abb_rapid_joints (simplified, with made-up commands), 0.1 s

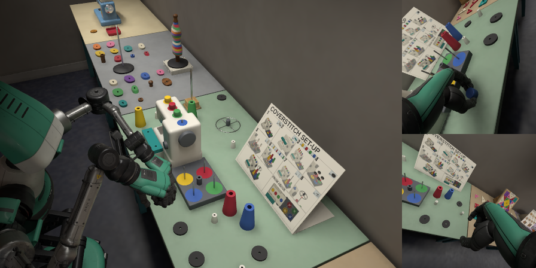R joints 128 55 -59 97 80 -105 37, 558 -260 326, 1 0 -100, 100 0 1, 29, tips 15 16 124, 15 77 125, 7 43 74, -10 40 66, -21 39 60. L joints 112 50 -92 117 66 -61 44, 560 70 21, 0 1 -100, -87 49 1, 24, tips 15 -28 124, 23 -67 125, 6 -66 125, -10 -41 65, -21 -39 59. Torso joints 87. Base. Camera 587 -825 1008, 12 77 -63, 99 -15 0
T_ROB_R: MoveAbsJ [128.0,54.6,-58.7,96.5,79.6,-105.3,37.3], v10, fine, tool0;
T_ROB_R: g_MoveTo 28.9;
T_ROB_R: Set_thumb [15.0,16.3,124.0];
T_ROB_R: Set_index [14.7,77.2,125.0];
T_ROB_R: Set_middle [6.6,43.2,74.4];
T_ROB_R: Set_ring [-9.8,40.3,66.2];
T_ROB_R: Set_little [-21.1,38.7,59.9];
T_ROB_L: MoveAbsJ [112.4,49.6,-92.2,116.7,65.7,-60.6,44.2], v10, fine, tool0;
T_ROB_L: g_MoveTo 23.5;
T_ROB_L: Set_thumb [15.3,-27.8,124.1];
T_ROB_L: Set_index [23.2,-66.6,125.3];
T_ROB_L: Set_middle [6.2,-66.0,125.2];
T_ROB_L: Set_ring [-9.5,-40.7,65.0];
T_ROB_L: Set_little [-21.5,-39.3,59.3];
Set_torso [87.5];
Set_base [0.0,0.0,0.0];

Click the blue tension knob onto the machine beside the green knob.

T_ROB_R: g_MoveTo 29.4;
T_ROB_R: Set_thumb [14.6,16.8,124.0];
T_ROB_R: Set_index [14.8,76.7,124.9];
T_ROB_R: Set_middle [6.6,43.2,74.5];
T_ROB_R: Set_ring [-9.8,40.5,66.1];
T_ROB_R: Set_little [-21.3,39.1,59.4];
T_ROB_L: MoveAbsJ [112.6,49.6,-92.0,116.6,66.1,-60.8,44.0], v10, fine, tool0;
T_ROB_L: g_MoveTo 7.7;
T_ROB_L: Set_thumb [16.0,-41.3,121.1];
T_ROB_L: Set_index [22.7,-61.8,124.5];
T_ROB_L: Set_middle [5.8,-59.6,123.4];
T_ROB_L: Set_ring [-9.5,-40.7,62.5];
T_ROB_L: Set_little [-20.4,-39.3,56.8];
Set_base [-0.1,0.0,0.0];
